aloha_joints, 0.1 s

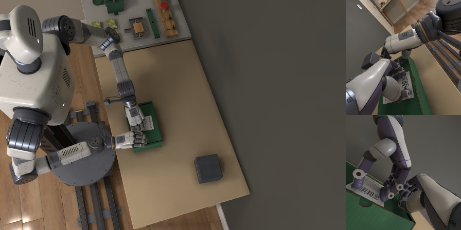R joints -22 12 -29 110 82 17 -81, 435 -54 875, 75 19 -64, 62 16 77, 13, tips 15 33 124, 21 61 125, 4 61 125, -12 62 122, -27 64 109. L joints 24 34 -60 120 34 -63 6, 379 14 867, 0 -1 -100, -50 87 -1, 40, tips 15 -19 124, 21 -74 126, 4 -74 125, -12 -75 122, -27 -77 109. Torso joints 782. Base. Camera 523 -508 2268, 3 40 -92, 99 10 8
[0.426, 0.586, -1.044, 2.089, 0.599, -1.101, 0.111, 0.42, 0.015, -0.019, 0.124, 0.021, -0.074, 0.126, 0.004, -0.074, 0.125, -0.012, -0.075, 0.122, -0.027, -0.077, 0.109, -0.388, 0.216, -0.509, 1.925, 1.429, 0.301, -1.422, 0.13, 0.015, 0.033, 0.124, 0.021, 0.061, 0.125, 0.004, 0.061, 0.125, -0.012, 0.062, 0.122, -0.027, 0.064, 0.109, 0.782, 0.000, 0.000, 0.000]

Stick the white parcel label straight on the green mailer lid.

[0.447, 0.587, -1.034, 2.119, 0.619, -1.145, 0.126, 0.62, 0.014, -0.007, 0.124, 0.021, -0.086, 0.124, 0.004, -0.087, 0.125, -0.012, -0.085, 0.122, -0.027, -0.087, 0.109, -0.398, 0.208, -0.500, 1.963, 1.554, 0.286, -1.561, 0.64, 0.015, -0.008, 0.122, 0.021, 0.079, 0.125, 0.004, 0.075, 0.125, -0.012, 0.078, 0.122, -0.027, 0.078, 0.110, 0.782, 0.000, 0.000, 0.000]
